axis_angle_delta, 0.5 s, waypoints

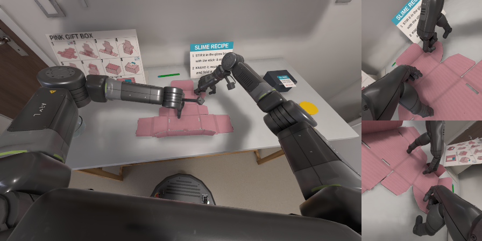R 605 -77 816, 17 -9 -98, -12 99 -11, 26, tips 17 19 106, 16 76 108, 6 44 74, -10 40 66, -21 39 59. L 493 54 815, 1 0 -100, -100 0 -1, 87, tips 13 6 123, 21 -96 125, 4 -97 124, -12 -98 121, -28 -98 106. Base. Head 6 54. Camera 100 7 1326, 53 6 -85, 10 -99 -1

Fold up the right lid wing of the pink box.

right position: 0.0 0.2 -0.4; rotation: 0.99 0.10 0.11 4.5; gripper: 2.6; thumb: 0.0 0.1 0.0; index: 0.0 0.0 0.0; middle: 0.0 0.0 0.0; ring: 0.0 0.0 0.0; little: 0.0 0.1 -0.1
left position: -0.4 0.1 -1.7; rotation: 0.22 0.97 -0.13 0.7; gripper: 8.4; thumb: 0.2 -0.5 0.1; index: 0.1 -0.1 0.0; middle: 0.0 0.0 0.1; ring: 0.0 0.0 0.0; little: 0.0 0.0 0.0
base: 0.0 0.0 0.1
